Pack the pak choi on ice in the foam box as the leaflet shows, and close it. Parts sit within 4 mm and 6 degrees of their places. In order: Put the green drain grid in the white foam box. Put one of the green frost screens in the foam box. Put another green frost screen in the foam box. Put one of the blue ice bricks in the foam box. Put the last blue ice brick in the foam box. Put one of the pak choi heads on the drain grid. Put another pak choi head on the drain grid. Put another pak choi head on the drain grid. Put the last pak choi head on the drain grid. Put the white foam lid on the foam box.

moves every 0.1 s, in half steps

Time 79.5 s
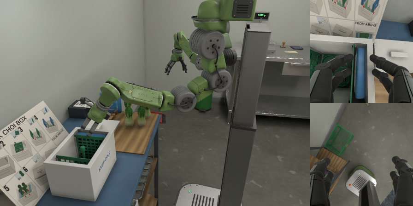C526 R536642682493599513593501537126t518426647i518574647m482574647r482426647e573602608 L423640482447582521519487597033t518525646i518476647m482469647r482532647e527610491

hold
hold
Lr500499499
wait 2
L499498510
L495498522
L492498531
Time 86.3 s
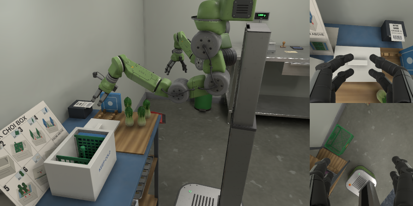C526 R536642682493599514593501537126t518426647i518574647m482574647r482426647e573602607 L423634543446582516519494598033t518524647i518476647m482476647r482525647e525606507

L502506612
L502508610497500501500
L502508610497500501500
L502508610497502501500
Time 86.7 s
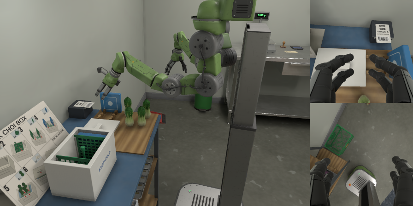C526 R536642682493599514593501537126t518426647i518574647m482574647r482426647e573602607 L422635567445583514519496598033t518524647i518476647m482476647r482525647e520603517

L502510610497502501500
L502510610497500501500
L503510608
L502510606499500502500
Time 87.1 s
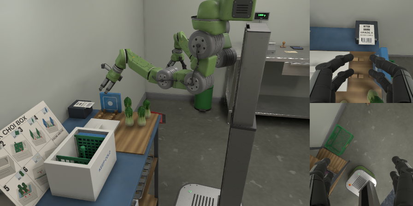C526 R536642682493599514593501537126t518426647i518574647m482574647r482426647e573602607 L423638590445583512519499598033t518524647i518476647m482476647r482525647e514598531

L501510595497500501500
L502508572
L501504549
L501502521
